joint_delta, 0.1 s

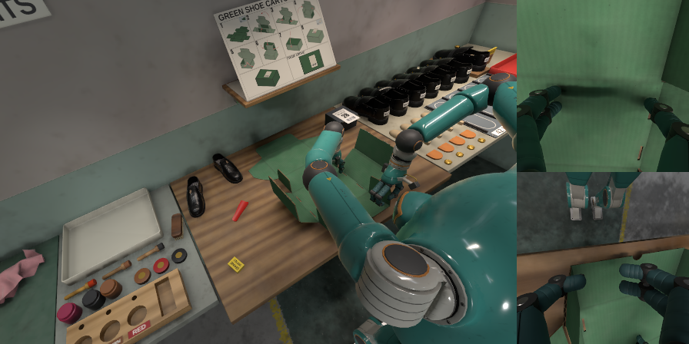R joints 84 66 -84 133 85 -60 -6, 302 -107 66, -10 28 -95, 2 96 28, 38, tips 0 -28 129, 12 27 131, -12 27 131. L joints 93 7 -77 42 -97 80 -35, 541 -69 17, 0 2 -100, 1 -100 -2, 110, tips 0 64 145, 12 -62 146, -12 -63 146. Torso joints 466. Base. Camera -28 460 824, 67 -26 -70, -48 -87 -14

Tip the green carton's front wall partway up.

R535505520466564482457501t500500500i500500500m500500500 L490505502500502489492507t500504499i500496500m500498500 T499 B500500500
